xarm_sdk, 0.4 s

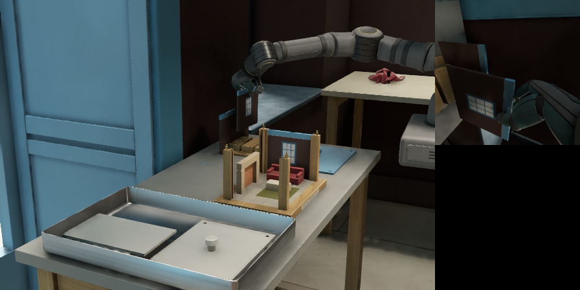R 659 10 189, -5 -73 -68, 100 -7 0, 1, tips 13 31 104, 17 45 105, 4 45 106. Base. Camera 38 1675 538, 38 -88 -28, -92 -40 0
arm.set_servo_cartesian([659.2, 9.7, 189.4, 179.9, 47.0, 86.0])
arm.set_gripper_position(15)
arm.move_thumb(12.8, 31.4, 104.2)
arm.move_index(17.5, 45.5, 105.1)
arm.move_middle(4.1, 45.4, 105.6)
base.move(0.0, 0.0, 0.0)

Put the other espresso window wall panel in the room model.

arm.set_servo_cartesian([653.9, 22.3, 203.0, 180.0, 47.0, 89.1])
arm.set_gripper_position(0)
arm.move_thumb(13.6, 42.5, 100.5)
arm.move_index(17.5, 39.3, 103.0)
arm.move_middle(3.7, 41.5, 103.6)
base.move(0.0, -0.2, 0.0)
